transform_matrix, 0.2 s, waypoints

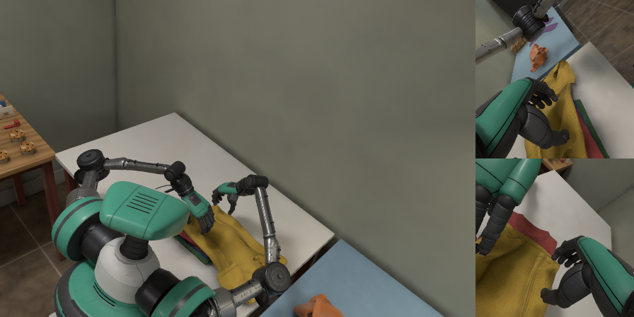R 552 22 145, -1 0 -100, 1 100 0, 55, tips 15 12 124, 21 81 125, 4 82 125, -13 82 121, -28 84 109. L 402 27 149, 10 -8 -99, 0 100 -8, 55, tips 15 -12 124, 21 -82 125, 4 -82 126, -13 -82 122, -27 -84 109. Base. Camera -341 -497 1197, 69 39 -61, 60 -78 18
right matrix: -1.000 0.014 -0.007 0.552 0.014 1.000 -0.004 0.022 0.007 -0.004 -1.000 0.145; gripper: 0.055; thumb: 0.015 0.012 0.124; index: 0.021 0.081 0.125; middle: 0.004 0.082 0.125; ring: -0.013 0.082 0.121; little: -0.028 0.084 0.109
left matrix: -0.995 -0.001 0.104 0.402 -0.009 0.997 -0.083 0.027 -0.104 -0.084 -0.991 0.149; gripper: 0.055; thumb: 0.015 -0.012 0.124; index: 0.021 -0.082 0.125; middle: 0.004 -0.082 0.126; ring: -0.013 -0.082 0.122; little: -0.027 -0.084 0.109
base: 0.000 0.000 0.000

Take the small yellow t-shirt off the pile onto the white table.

right matrix: -1.000 0.014 -0.008 0.552 0.014 1.000 -0.002 0.029 0.008 -0.002 -1.000 0.135; thumb: 0.015 0.011 0.124; index: 0.021 0.082 0.126; middle: 0.004 0.082 0.124; little: -0.028 0.083 0.110
left matrix: -0.995 -0.002 0.103 0.407 -0.010 0.997 -0.081 0.037 -0.103 -0.081 -0.991 0.144; index: 0.021 -0.081 0.125; little: -0.027 -0.083 0.109
